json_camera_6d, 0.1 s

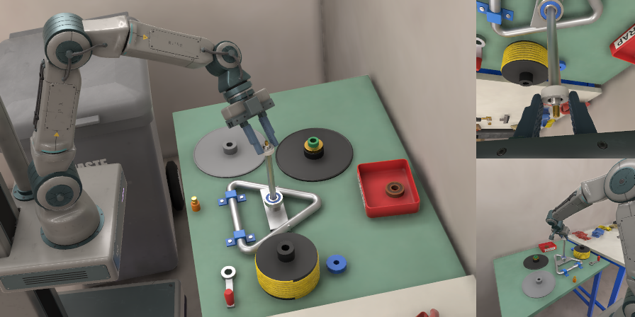R 65 -30 1723, 45 89 6, 83 -44 34, 30. Camera 1379, -12 -73 -68
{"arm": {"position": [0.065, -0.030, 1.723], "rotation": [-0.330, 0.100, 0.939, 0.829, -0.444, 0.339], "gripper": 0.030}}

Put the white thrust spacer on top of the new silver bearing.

{"arm": {"position": [0.069, -0.011, 1.741], "rotation": [-0.330, 0.100, 0.939, 0.829, -0.445, 0.339], "gripper": 0.001}}
